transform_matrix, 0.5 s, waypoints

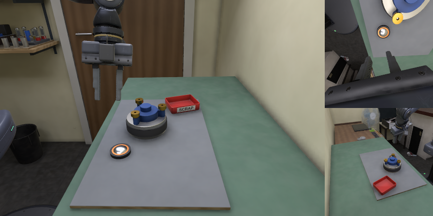R 500 -144 170, -16 -32 -93, 98 -15 -12, 38. Camera 496 -613 365, 25 85 -46, 95 -30 -3
matrix: 0.103 0.981 -0.163 0.500 0.934 -0.152 -0.323 -0.144 -0.341 -0.119 -0.932 0.170; gripper: 0.038

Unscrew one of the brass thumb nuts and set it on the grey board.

matrix: 0.880 0.473 -0.043 0.546 0.467 -0.878 -0.106 -0.119 -0.088 0.073 -0.993 0.147
